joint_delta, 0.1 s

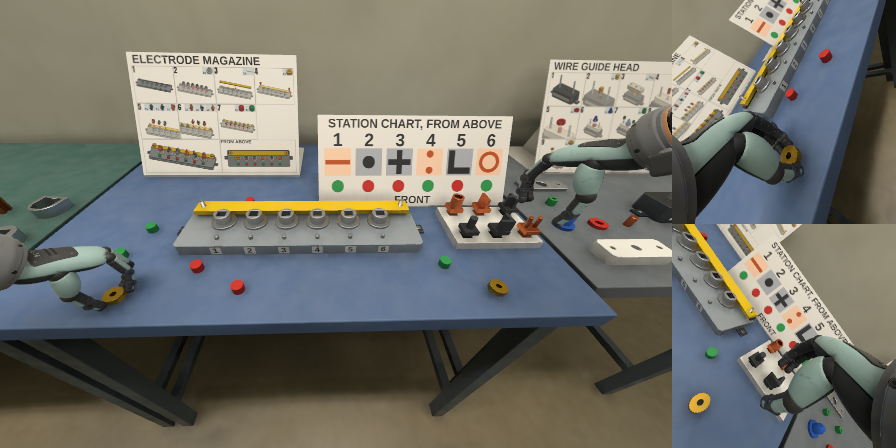R joints 97 101 -49 112 119 -86 54, 560 -322 138, 0 0 -100, 98 20 0, 43, tips 12 11 105, 18 67 105, 4 67 105. L joints 65 112 -42 123 116 -50 19, 517 318 14, -1 0 -100, -86 51 0, 23, tips 13 -20 105, 18 -57 105, 3 -56 106. Torso joints 72. Base. Head -3 18. Camera 293 -5 341, 76 -5 -65, -5 -100 2

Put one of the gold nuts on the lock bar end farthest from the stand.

R500500500500500500500501t500500500m500500500 L500500500500500500500483t501485496i499507498m500505498
